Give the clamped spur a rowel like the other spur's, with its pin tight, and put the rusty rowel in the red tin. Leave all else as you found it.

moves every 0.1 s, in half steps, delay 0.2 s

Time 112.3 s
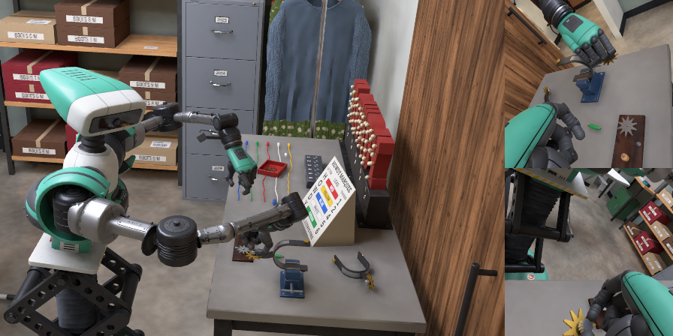C525 R512730604496600505433494574003t517533606i519559608m507544570r490540562l479539556e464685546 L499712665500600500442500581034t515487609i515419610m506457574r490460566l479461560e433684748

R496504495501614502500
R496504495503608500500m500500497r500501498l500501498e432482427
R495504497502600499500
R495504497500592500500
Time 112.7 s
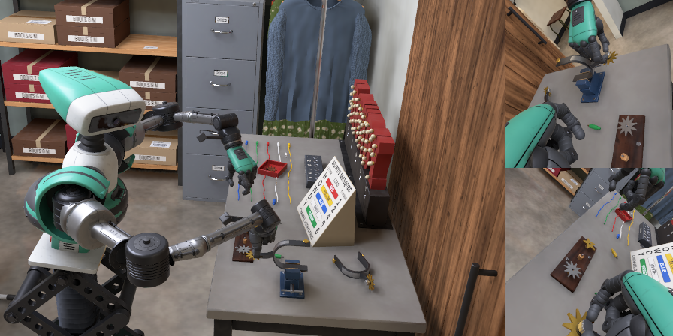C525 R512730604501600506509494599003t516533606i519559608m507544566r491540558l479540553e450685525 L499712665500600500442500581034t515487609i515419610m506457574r490460566l479461560e433683748

R494504500501586502500t503508496m500501498r499501499l500501499
R494504500502584499500
R494506500502586499500
R493504501500590500500r500501499l500501499
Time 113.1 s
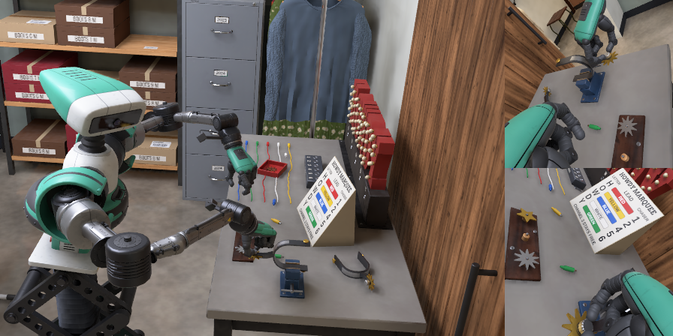C525 R512730603504600505567494574003t517533606i519559608m507544563r490541557l479541552e441680517 L499712665500600500442500581034t515487609i515419610m506457574r490460566l479461560e433684748

R494504502500596500500
R494504502502604499500
R495504504502610499500
R495504504500614500500e576494588
